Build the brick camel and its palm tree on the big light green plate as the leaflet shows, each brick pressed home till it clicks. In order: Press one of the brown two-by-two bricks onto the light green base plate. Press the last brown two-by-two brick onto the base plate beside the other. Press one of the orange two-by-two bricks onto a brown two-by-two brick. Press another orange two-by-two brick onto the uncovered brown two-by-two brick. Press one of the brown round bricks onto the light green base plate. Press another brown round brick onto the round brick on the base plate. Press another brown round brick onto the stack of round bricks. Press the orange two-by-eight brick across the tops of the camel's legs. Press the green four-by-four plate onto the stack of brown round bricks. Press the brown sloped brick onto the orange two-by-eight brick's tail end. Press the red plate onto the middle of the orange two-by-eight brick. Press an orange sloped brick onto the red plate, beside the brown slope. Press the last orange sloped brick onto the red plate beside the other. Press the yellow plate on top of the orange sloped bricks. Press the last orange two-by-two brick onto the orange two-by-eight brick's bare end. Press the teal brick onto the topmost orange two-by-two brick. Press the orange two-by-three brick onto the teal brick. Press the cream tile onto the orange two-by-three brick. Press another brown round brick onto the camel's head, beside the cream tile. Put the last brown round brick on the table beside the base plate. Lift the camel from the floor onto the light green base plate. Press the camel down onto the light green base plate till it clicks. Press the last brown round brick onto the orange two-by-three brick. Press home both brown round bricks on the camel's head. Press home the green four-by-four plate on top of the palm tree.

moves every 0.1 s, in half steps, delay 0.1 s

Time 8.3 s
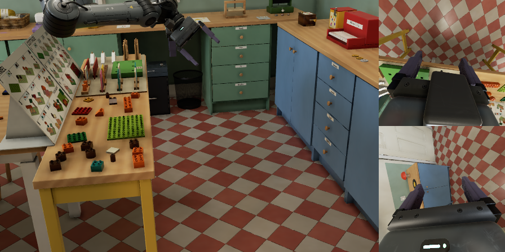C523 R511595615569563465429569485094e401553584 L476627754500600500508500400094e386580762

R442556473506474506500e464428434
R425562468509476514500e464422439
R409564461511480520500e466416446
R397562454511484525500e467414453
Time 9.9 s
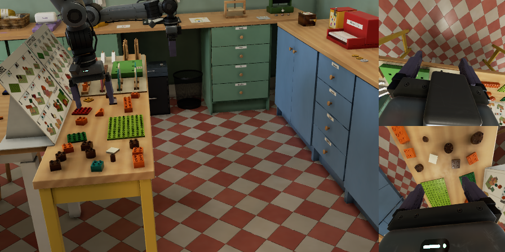C523 R418621575508600499400508497094e378488557 L476627754500600500508500400094e386580762

R456488485501510513500
R473492490500506508500
R487496496
hold
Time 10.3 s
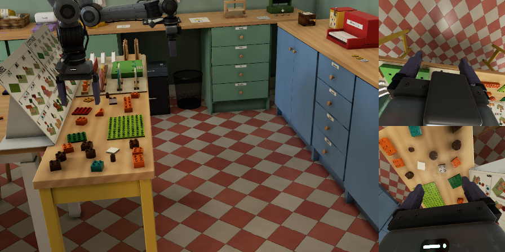C523 R409618572500600500400500504094e377482558 L476627754500600500508500400094e386580762

hold
hold
R500516500500500500460
R500536500500500500460
R500566503500500500460
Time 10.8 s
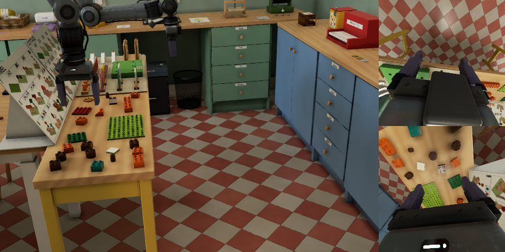C523 R409621572500600500400500504094e378486557 L476627754500600500508500400094e386580762

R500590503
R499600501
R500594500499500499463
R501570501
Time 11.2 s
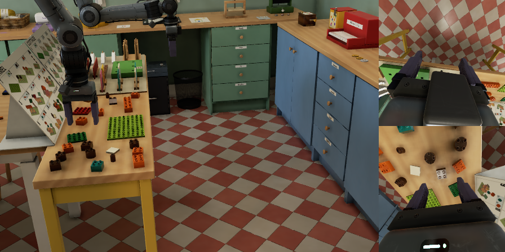C523 R409641572500600500400500504057e381505557 L476627754500600500508500400094e386580762

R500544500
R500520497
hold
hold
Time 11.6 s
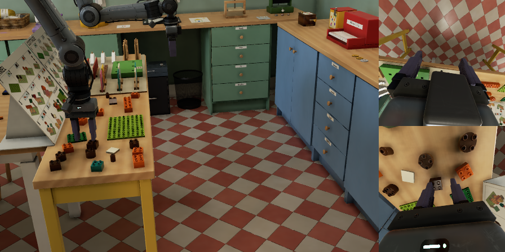C523 R409649572500600500400500504042e381511558 L476627754500600500508500400094e386580762

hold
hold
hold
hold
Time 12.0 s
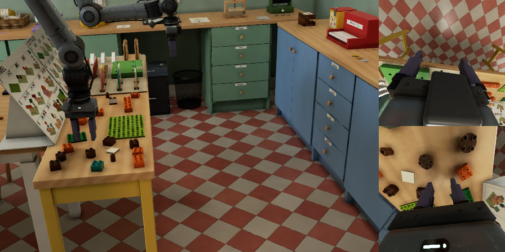C523 R409649572500600500400500504042e381511558 L476627754500600500508500400094e386580762

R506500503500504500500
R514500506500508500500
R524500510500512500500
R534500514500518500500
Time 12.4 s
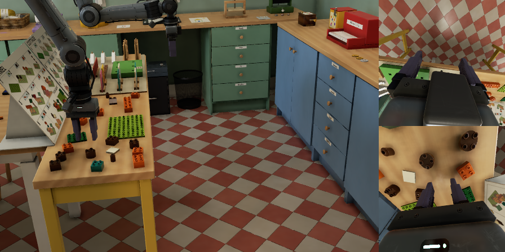C523 R411649573500600500400500508042e382512558 L476627754500600500508500400094e386580762

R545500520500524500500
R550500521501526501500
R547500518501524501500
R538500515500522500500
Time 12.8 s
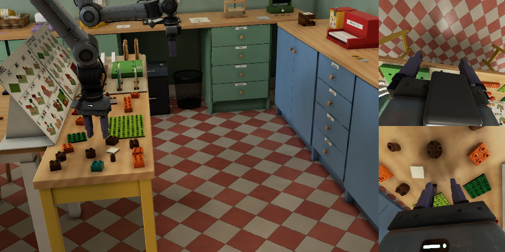C523 R421649577500600500403500526042e384517559 L476627754500600500508500400094e386580762

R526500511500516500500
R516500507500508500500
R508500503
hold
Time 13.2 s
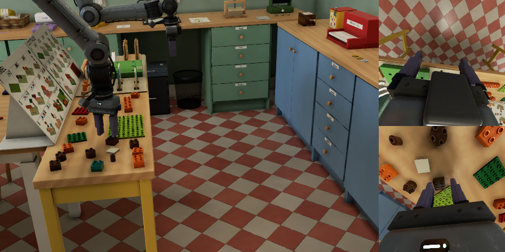C523 R426649579500600500406500535042e385519560 L476627754500600500508500400094e386580762

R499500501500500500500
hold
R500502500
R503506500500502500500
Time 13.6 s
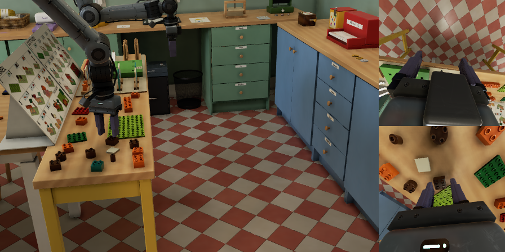C523 R427649579500600500406500535042e385520560 L476627754500600500508500400094e386580762

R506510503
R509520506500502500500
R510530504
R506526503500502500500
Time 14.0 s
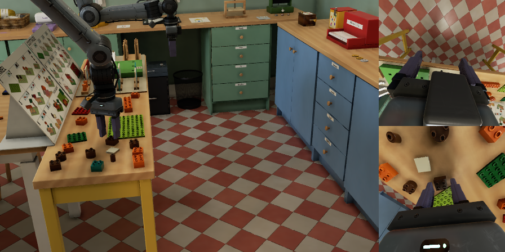C523 R428653580500600500407500537042e387524562 L476627754500600500508500400094e386580762

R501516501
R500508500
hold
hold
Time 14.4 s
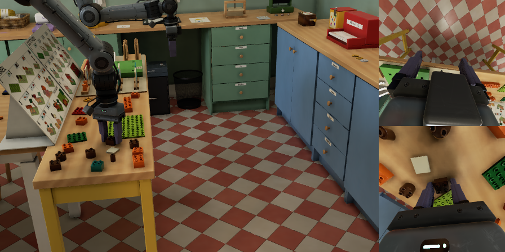C523 R429656580500600500407500537042e387526562 L476627754500600500508500400094e386580762

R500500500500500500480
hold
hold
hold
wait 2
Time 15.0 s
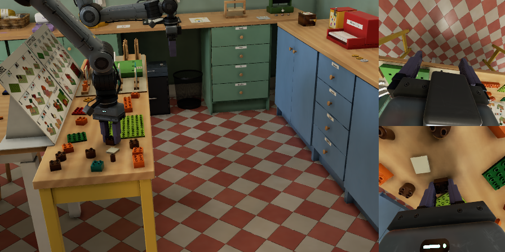C523 R429656580500600500407500537031e387527562 L476627754500600500508500400094e386580762

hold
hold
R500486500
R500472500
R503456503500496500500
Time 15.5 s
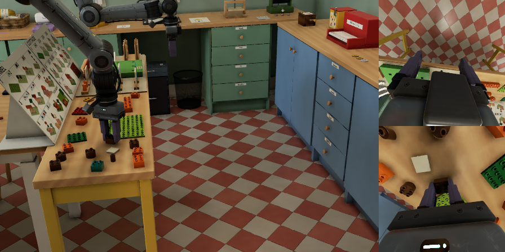C523 R429654581500600500407500538031e387526562 L476627754500600500508500400094e386580762

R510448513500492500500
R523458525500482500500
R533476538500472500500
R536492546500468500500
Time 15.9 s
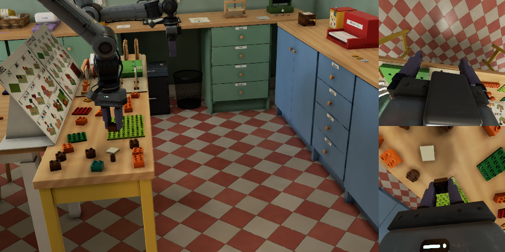C523 R432644584500600500404500527031e387520560 L476627754500600500508500400094e386580762

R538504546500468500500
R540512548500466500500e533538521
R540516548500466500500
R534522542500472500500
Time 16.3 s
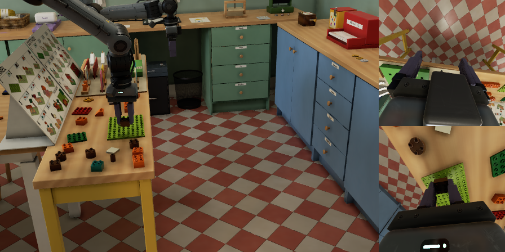C523 R442646596500600500400500498031e394529565 L476627754500600500508500400094e386580762

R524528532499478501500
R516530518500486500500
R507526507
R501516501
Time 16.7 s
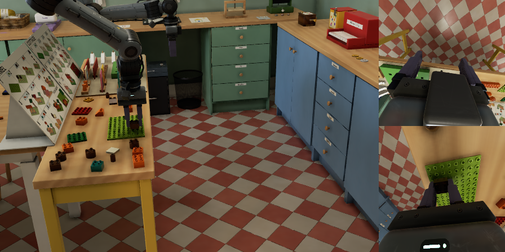C523 R446652601500600500401500487031e398535569 L476627754500600500508500400094e386580762

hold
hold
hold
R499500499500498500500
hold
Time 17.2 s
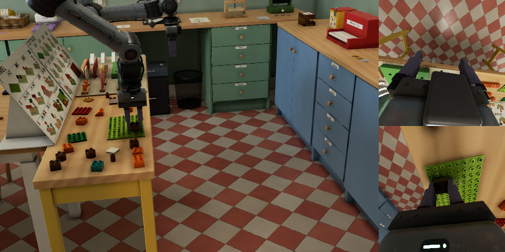C523 R446653601500600500401500488031e398536569 L476627754500600500508500400094e386580762

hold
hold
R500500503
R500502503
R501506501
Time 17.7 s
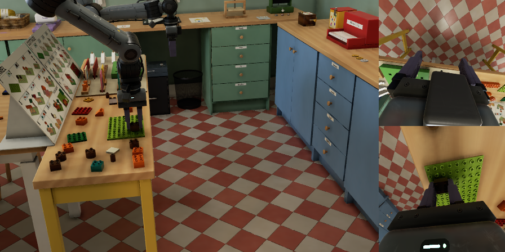C523 R446653601500600500401500487031e398536569 L476627754500600500508500400094e386580762

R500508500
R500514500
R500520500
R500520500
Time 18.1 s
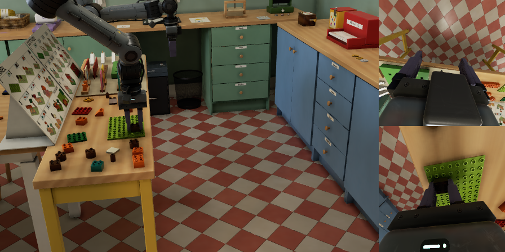C523 R446655601500600500401500487031e398537570 L476627754500600500508500400094e386580762

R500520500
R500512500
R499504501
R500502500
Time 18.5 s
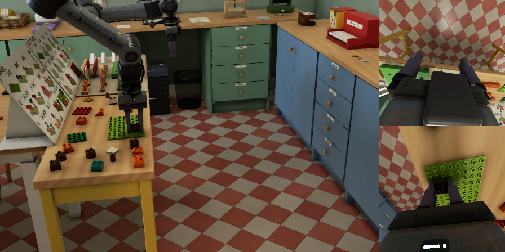C523 R446655601500600500401500487031e398537570 L476627754500600500508500400094e386580762

hold
R500502500
hold
R500502500499500499510
R500502500499500499509
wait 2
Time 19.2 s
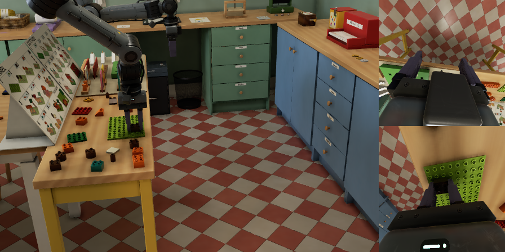C523 R446655601500600500401500487037e398537570 L476627754500600500508500400094e386580762

R499500499500500500500
R496490496
R490480487
R472478466500496500500
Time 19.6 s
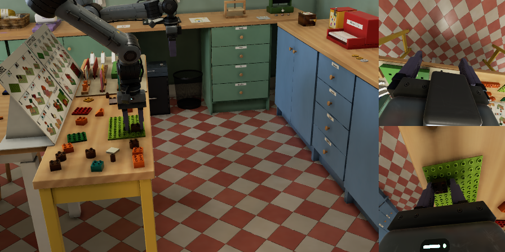C523 R445653601500600500401500487040e397536570 L476627754500600500508500400094e386580762

R452478446500494500500
R437482432500494500500
R435486427500494500503
R433490425500494500500 L500500500
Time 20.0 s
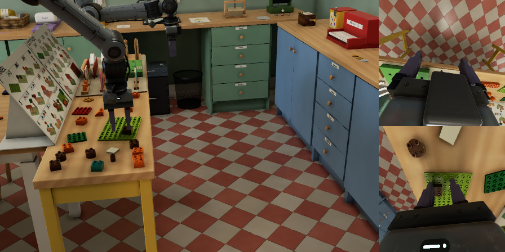C523 R434649588500600500402500483040e391526563 L476627754500600500508500400094e386580762

R432490424500494500500
R430492423501494501500
R432494424503494500500
R433494425501494499500
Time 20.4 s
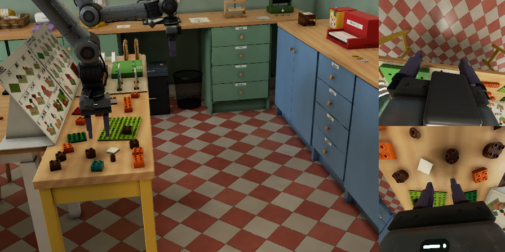C523 R419647571500600500402500478043e384514558 L476627754500600500508500400094e386580762

R432496424499494499500
R432498424500494500500
R433498425500494500500
R436502428500494500500
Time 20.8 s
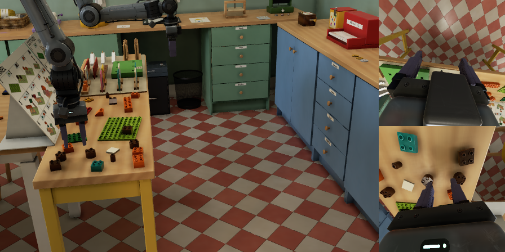C523 R401646552500600500404500473043e380504557 L476627754500600500508500400094e386580762

R442508434500494500500
R459514456500496500500
R477516477500498500500
R491510492
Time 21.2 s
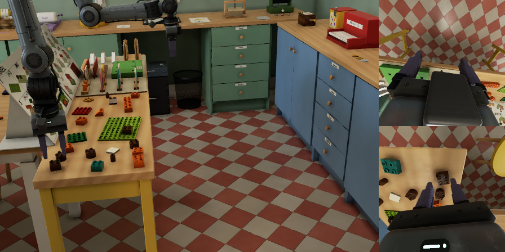C523 R392649542500600501405500469043e379506557 L476627754500600500508500400094e386580762

hold
hold
R501506499
R500514497
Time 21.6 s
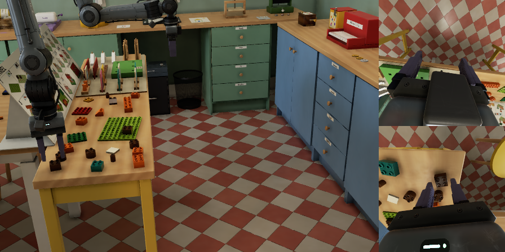C523 R391649541500600500405500469043e379506557 L476627754500600500508500400094e386580762

R500522497
R500528497
R500524497
R500516500
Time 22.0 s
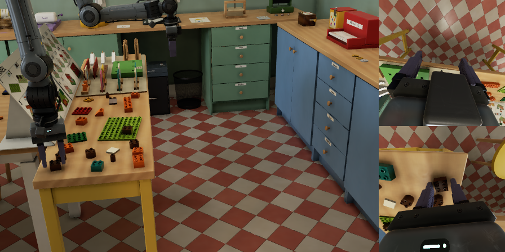C523 R392655541500600501405500469043e379511557 L476627754500600500508500400094e386580762

R500508500
hold
hold
R500500500500500500479
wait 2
